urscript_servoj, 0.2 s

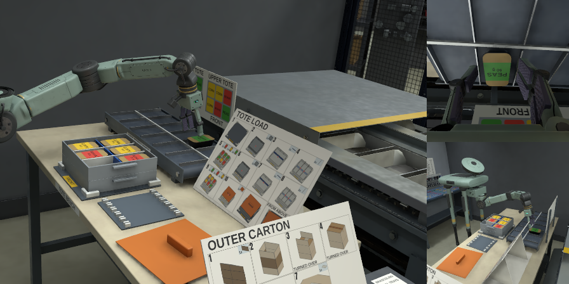R joints -16 110 85 64 -94 -94 -53, 868 -188 955, 25 2 -97, -6 100 0, 68. Torso joints 562. Base. Camera -78 -1677 1549, 54 77 -34, 84 -54 9
servoj([-0.2749, 1.9136, 1.4824, 1.1174, -1.6417, -1.6461, -0.9190])
rq_move(111)
set_torso([0.562])
set_base([0.000, 0.000, 0.0000])

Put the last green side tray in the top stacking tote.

servoj([-0.2679, 1.9118, 1.4879, 1.1102, -1.6255, -1.6329, -0.9177])
set_base([0.000, 0.000, 0.0001])
